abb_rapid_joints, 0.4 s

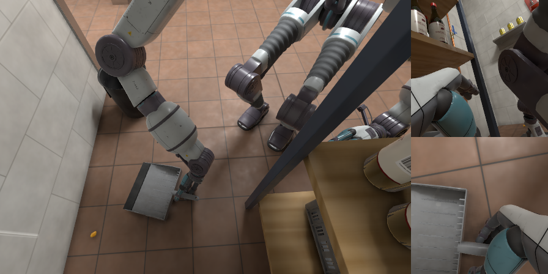R joints 95 25 -119 88 18 -55 -74, 616 -79 55, 83 0 -55, -55 0 -83, 45, tips 21 25 153, 30 90 155, 6 91 154. L joints -30 26 5 115 0 54 25, 204 254 347, 67 -48 -56, -62 5 -78, 119, tips 21 14 152, 30 -130 154, 6 -130 154. Torso joints 85. Camera 703 155 978, -37 -33 -87, -66 75 -1
T_ROB_R: MoveAbsJ [95.3,24.9,-119.4,88.4,18.1,-54.6,-73.6], vmax, fine, tool0;
T_ROB_R: g_MoveTo 45.0;
T_ROB_R: Set_thumb [21.4,25.2,153.1];
T_ROB_R: Set_index [30.0,90.3,154.6];
T_ROB_R: Set_middle [6.0,90.9,154.3];
T_ROB_L: MoveAbsJ [-30.3,25.7,4.6,115.1,0.0,53.8,25.5], vmax, fine, tool0;
T_ROB_L: g_MoveTo 119.0;
T_ROB_L: Set_thumb [21.4,13.5,151.9];
T_ROB_L: Set_index [29.9,-129.6,153.6];
T_ROB_L: Set_middle [5.8,-130.1,154.5];
Set_torso [85.3];

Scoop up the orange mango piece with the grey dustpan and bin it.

T_ROB_R: MoveAbsJ [91.4,26.1,-119.6,90.5,-1.4,-61.6,-63.0], vmax, fine, tool0;
T_ROB_R: g_MoveTo 36.4;
T_ROB_R: Set_thumb [21.4,30.6,153.1];
T_ROB_R: Set_index [30.0,89.3,154.2];
T_ROB_R: Set_middle [6.0,83.2,154.3];
T_ROB_L: MoveAbsJ [-30.4,25.7,4.6,115.2,0.0,53.8,25.5], vmax, fine, tool0;
T_ROB_L: Set_index [29.9,-129.5,153.6];
T_ROB_L: Set_middle [5.8,-130.0,154.5];
